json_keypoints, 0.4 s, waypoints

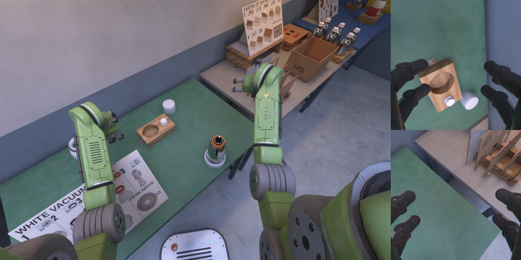R 675 -326 314, 67 -14 -73, -21 -98 0, 100, tips 19 -58 146, 18 58 147, -18 58 146, -18 -58 146. L 596 284 218, 48 7 -87, 83 28 48, 69, tips 18 42 147, 18 -43 146, -18 -43 147, -18 43 147. Base. Camera 104 -10 847, 57 -8 -82, -14 -99 0
{"right": {"points": [594.5, -308.6, 401.4, 687.2, -267.3, 313.8, 662.4, -384.4, 314.1], "thumb": [18.6, -57.9, 146.2], "index": [18.4, 57.7, 146.7], "middle": [-18.4, 58.0, 146.5], "ring": [-18.4, -58.1, 146.3]}, "left": {"points": [538.8, 276.1, 323.1, 633.6, 296.8, 239.5, 559.2, 272.1, 196.7], "thumb": [18.4, 42.4, 146.6], "index": [18.4, -42.9, 146.5], "middle": [-18.4, -42.6, 146.6], "ring": [-18.4, 42.9, 146.9]}, "base": [0.0, 0.0, 0.000]}

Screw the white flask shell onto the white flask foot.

{"right": {"points": [594.8, -308.6, 401.6, 687.5, -267.5, 313.9, 662.7, -384.4, 314.3], "thumb": [18.7, -57.9, 146.2], "index": [18.4, 57.4, 146.2], "middle": [-18.4, 58.5, 146.1], "ring": [-18.4, -57.8, 146.4]}, "left": {"points": [560.3, 386.5, 333.4, 613.6, 431.3, 225.9, 558.9, 362.7, 207.6], "thumb": [18.4, 42.5, 146.6], "index": [18.4, -42.8, 146.4], "middle": [-18.4, -42.8, 147.0]}}
